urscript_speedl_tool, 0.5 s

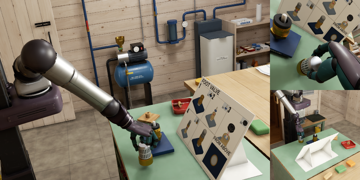R -44 704 1070, 0 100 0, 100 0 8, 42, tips 15 16 125, 24 73 126, 6 74 125, -10 41 59, -21 40 53. Camera 805, -5 39 92, 99 12 0

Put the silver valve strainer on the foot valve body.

speedl(in_tool([0.045, 0.024, -0.146, -0.01, 0.00, -1.87]), a=5)
rq_move(184)
set_thumb([0.001, 0.008, -0.005])
set_index([0.000, -0.003, -0.002])
set_middle([-0.001, -0.005, -0.003])
set_ring([0.000, 0.002, -0.003])
set_little([-0.001, 0.002, -0.002])
